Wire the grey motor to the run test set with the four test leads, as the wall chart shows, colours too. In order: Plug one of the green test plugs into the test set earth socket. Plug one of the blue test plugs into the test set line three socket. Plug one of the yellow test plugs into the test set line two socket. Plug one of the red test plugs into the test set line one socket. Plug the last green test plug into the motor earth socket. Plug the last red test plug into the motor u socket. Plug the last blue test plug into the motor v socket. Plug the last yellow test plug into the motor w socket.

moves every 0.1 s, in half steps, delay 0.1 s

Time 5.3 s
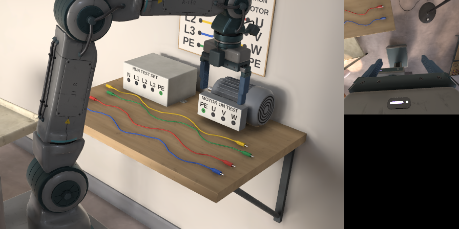C526 R533628543500600500569500428110e453570504

hold
B500500503
B501500511
B503500522
R499500502 B504500534
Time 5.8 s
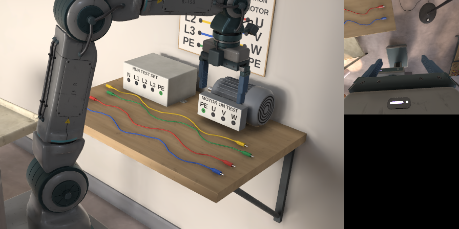C526 R531628546500600500571500430110e453570505

B505500544
R499500502 B506500553
R499500502 B507500560
B508500567
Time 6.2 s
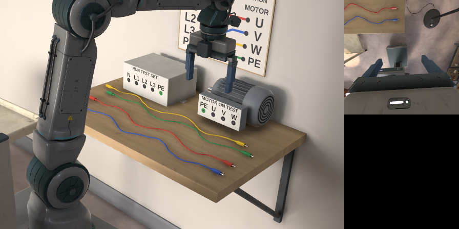C526 R522628564500600500581500441110e451570511

B509501572
B510501577
R499500502 B510501580
B509501581
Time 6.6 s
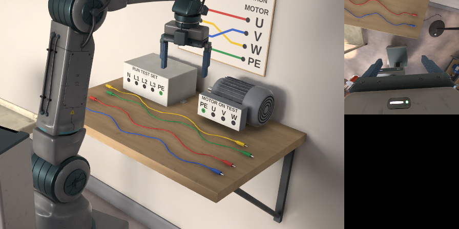C526 R505628586500600500592500461110e448570519

B509501580
B510501578
B509501575
B508501570
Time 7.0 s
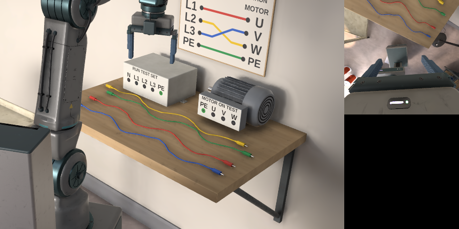C526 R482628605500600500599500484110e442570526

B508501563
B507500555
R502500501 B506500546
B504500537
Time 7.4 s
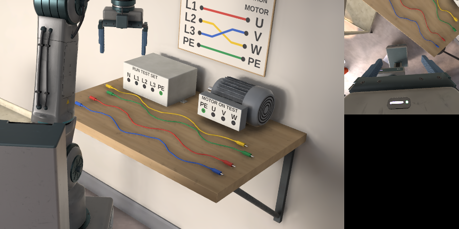C526 R461628615500600500600500502110e437570530

B503500527
R503500499 B502500517
B502500506
R503500499 B507500500
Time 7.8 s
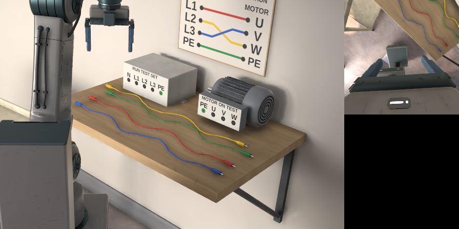C526 R456628617500600500600500507110e435570531

B518500499
B531500499
B543500499
B552500499
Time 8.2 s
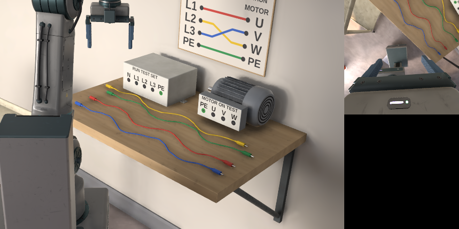C526 R456628629500600500600500506110e434570543

B559500500
B563500500
B564500500
B563500500
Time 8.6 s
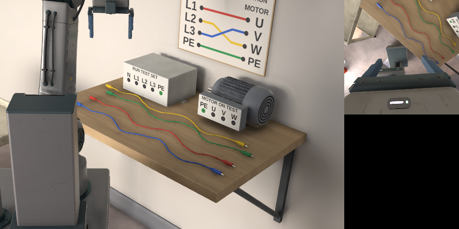C526 R454628656500600500600500506110e432570570

B560500500
B555500500
B546500500
B536500500
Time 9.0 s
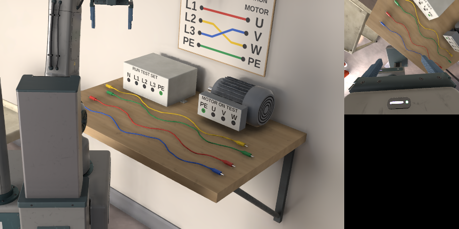C526 R452629682500600500600500506110e430570594

B524500500
B512500500
hold
hold
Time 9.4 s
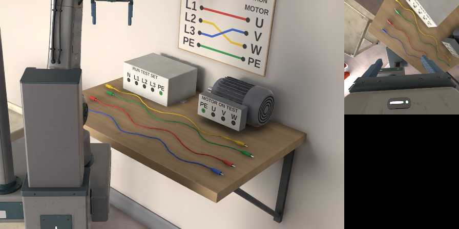C526 R452628686500600500600500506110e430570601

hold
hold
hold
hold
R499506520504492502460
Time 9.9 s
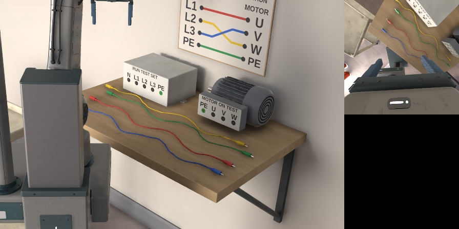C526 R451628686500600500600500506110e430570600

R497516539505484503460
R496534554505480503460
R494550562505480503460
R494564567507480504462
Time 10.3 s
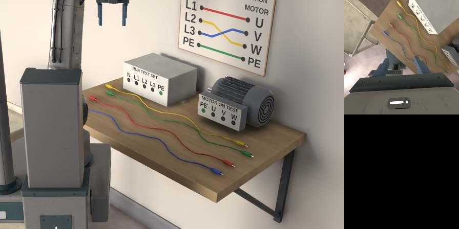C526 R451635697498600503598501520033e431572609

R494574567507480504500
R496580563508480502500
R495584561508480502500
R495586556507480504500
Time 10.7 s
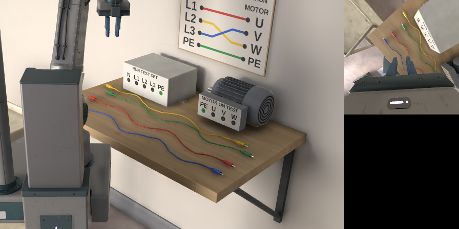C526 R450650709495600507594502533024e434577622

R496586554507480504500
R495588552509480505500
R494588549509480505500
R496590546508480502500
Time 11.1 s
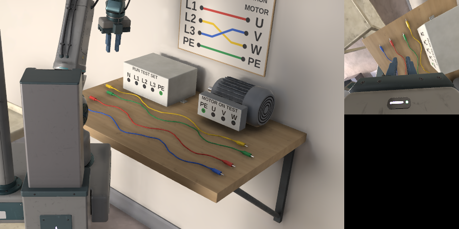C526 R449669721490599511588503547024e438584634

R495590543508480502500
R495592540507480504500
R495592538507480504500
R497584530508480502500
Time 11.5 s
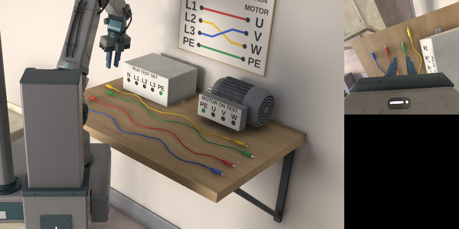C526 R448692731486598514578502562024e443593646

R498572521508480502500
R497552510507480504500
R499534506507482504500
R499516502504488502500
